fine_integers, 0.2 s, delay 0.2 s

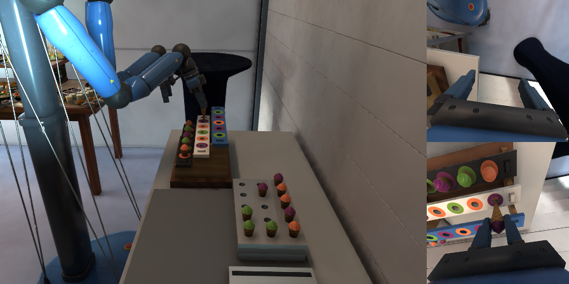R 481 156 214, 39 1 -92, -1 100 0, 31. L 283 443 147, 15 0 -99, 0 100 1, 94. Base. Camera 540 -1088 638, -1 90 -44, 100 2 1
48078,15551,21396,-132,27398,54,3073,28254,44251,14743,14,29948,75,9400,0,0,0

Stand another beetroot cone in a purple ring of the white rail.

47944,15520,17396,-135,27413,77,2973,28269,44225,14750,14,29950,80,9400,0,8,2
